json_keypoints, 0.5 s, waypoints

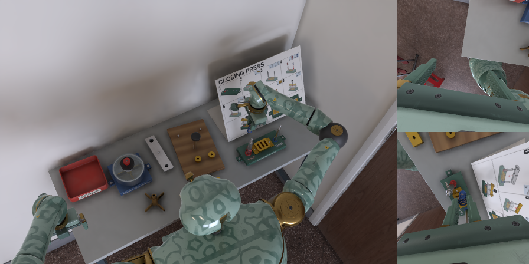R 490 -373 183, 0 1 -100, 100 -10 0, 18. L 335 399 231, 0 0 -100, 0 -100 0, 110. Base. Camera -220 235 1559, 47 -25 -85, -42 -91 3
{"right": {"points": [489.2, -373.8, 302.7, 470.8, -370.9, 182.6, 508.8, -374.7, 182.8]}, "left": {"points": [334.4, 399.1, 351.1, 334.9, 334.3, 231.0, 335.0, 464.3, 231.2]}, "base": [0.0, 0.0, 0.000]}

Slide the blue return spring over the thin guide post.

{"right": {"points": [466.2, -487.6, 323.6, 449.2, -486.3, 203.5, 484.1, -489.7, 203.7]}, "left": {"points": [334.8, 399.4, 351.1, 335.0, 334.4, 231.0, 334.9, 464.4, 231.1]}, "base": [0.2, 0.4, 0.000]}
